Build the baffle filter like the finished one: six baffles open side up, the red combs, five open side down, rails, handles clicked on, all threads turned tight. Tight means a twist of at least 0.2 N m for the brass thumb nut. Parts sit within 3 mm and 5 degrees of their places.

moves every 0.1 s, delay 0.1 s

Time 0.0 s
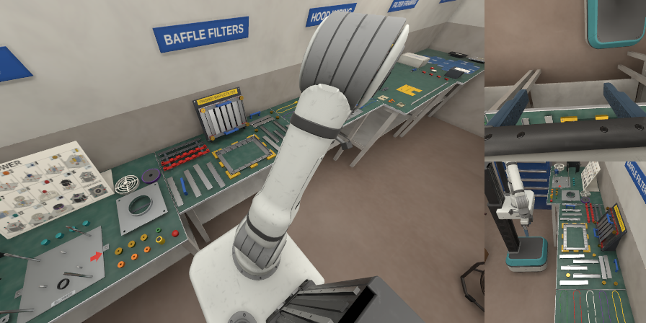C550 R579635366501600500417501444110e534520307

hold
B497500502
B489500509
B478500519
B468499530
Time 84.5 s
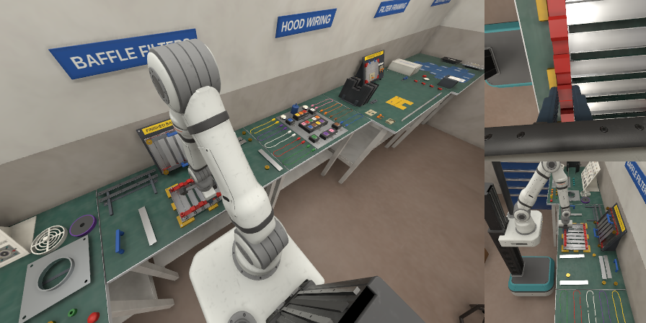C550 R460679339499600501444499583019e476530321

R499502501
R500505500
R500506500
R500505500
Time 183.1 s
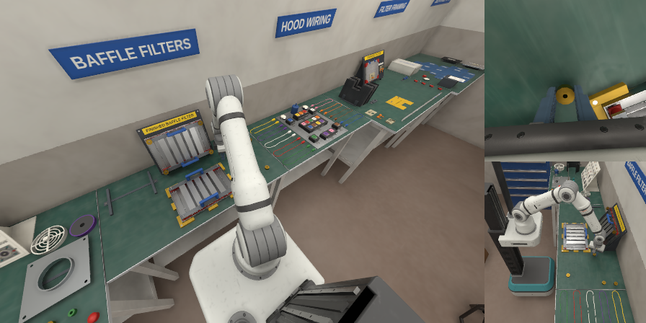C550 R470688415500600500519500402025e487558359

R499485495500481500500
R497489491500481500500
R496491488500482501500
R496493486500482501500
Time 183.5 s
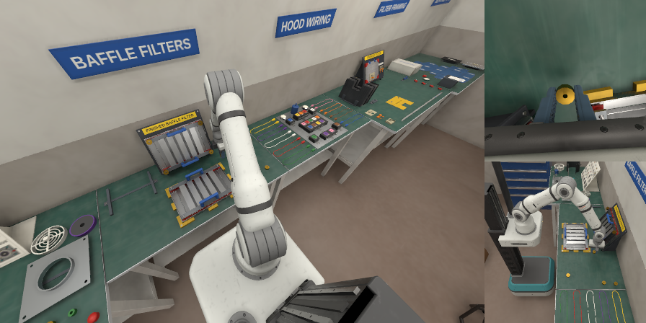C550 R470682412500600500548500412025e488553355

R496492486500481500500
R496493486500481500500
R496492486500482500500
R496492486500482500500
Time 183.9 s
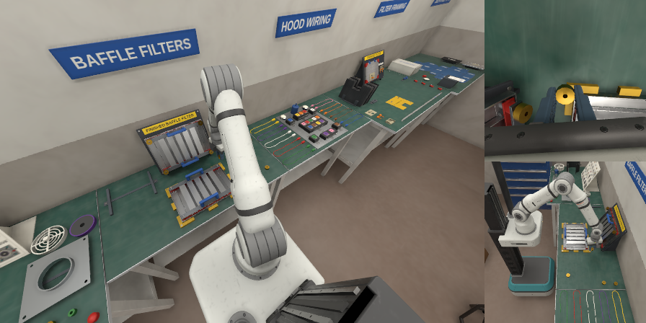C550 R468679407500600501570501429025e487549351

R496492486500481500500
R496493487500481500500
R496493487500482500500
R496492486500482500500
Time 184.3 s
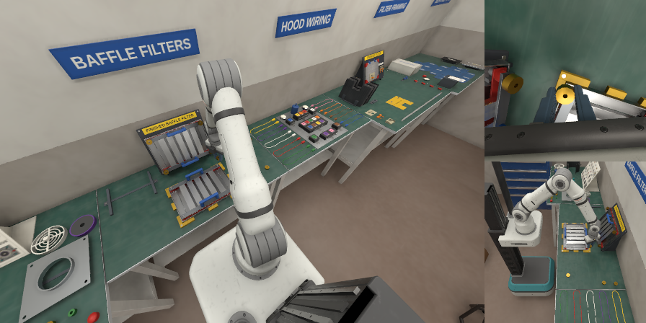C550 R466676401500600501587501451025e486545347

R496492486500481500500
R496493486500482500500
R496493487500483500500
R497494490500487500500
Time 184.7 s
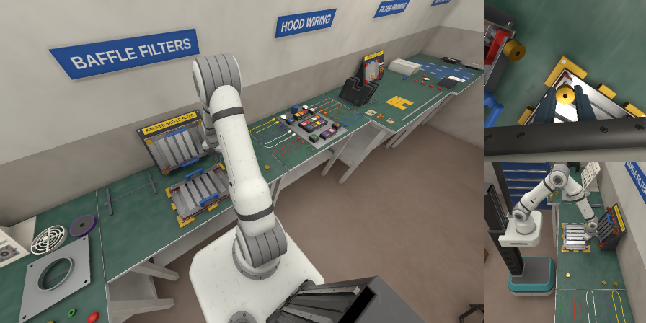C550 R464673395500600501597500475025e486541343

R498496494500491501500
R499499497
R500499499500498500500
hold
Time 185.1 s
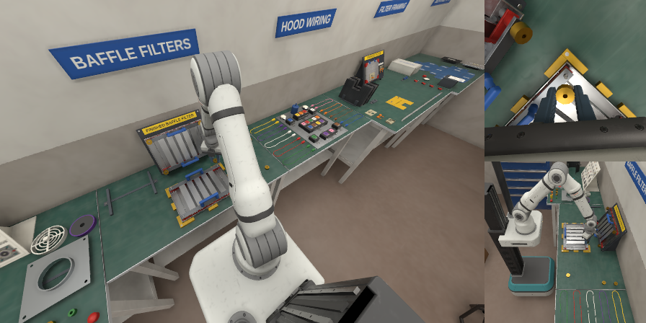C550 R463672393499600501599501487025e486539340

hold
R501507503
R502513506500501500500
R502517505
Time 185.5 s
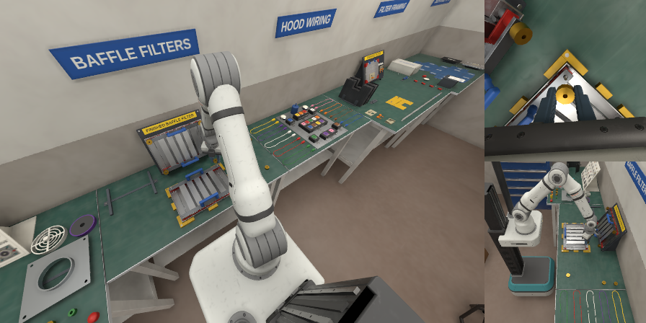C550 R464673394499600501599501487025e485540341

R502515503
R501510501
hold
hold
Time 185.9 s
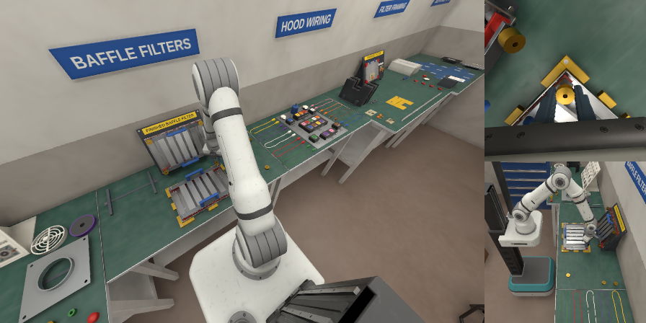C550 R464679395499600501599501486025e485544345

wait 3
R500502500
R500504500
R500506500
R500506500
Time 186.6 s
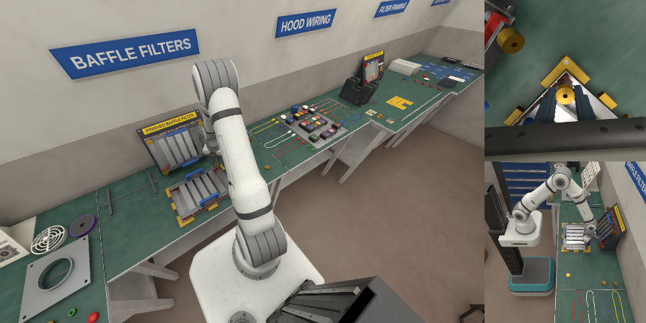C550 R464680395499600501599501486025e484544346

R500505500
R500503500
hold
hold
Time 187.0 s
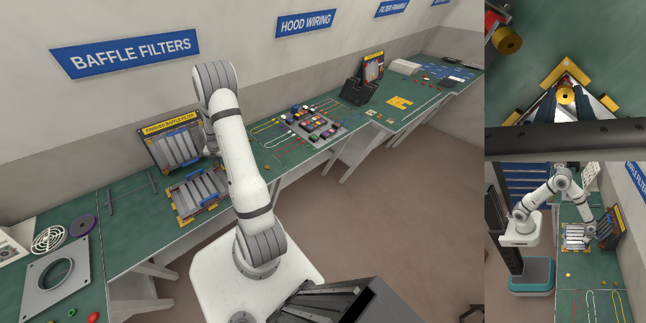C550 R464681395499600501599501487025e484546347

R500502500500523500500
R500501500500546500500
R500501500500557500500
R500501500499558500500
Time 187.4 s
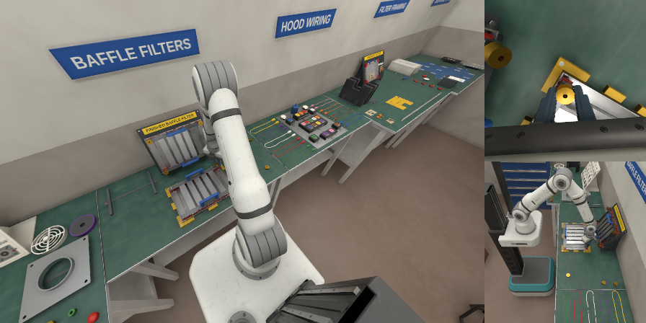C550 R464681395500600501590501456025e484546347

R500501500499558500500
R500501500500558500500
R500501500500558500500
R500501500499558500500
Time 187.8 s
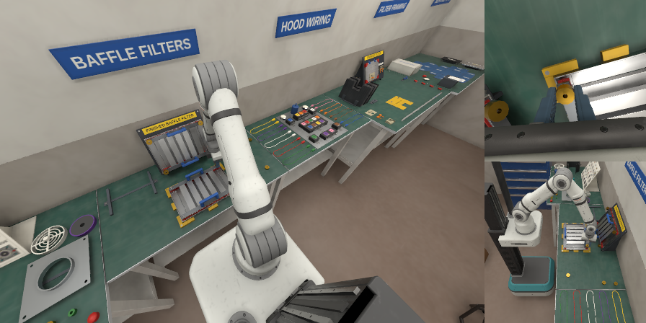C550 R464681395499600501528501404025e484546347

R500501500499558500500
R500501500500558500500
R500501500500558500500
R500501500499558500500
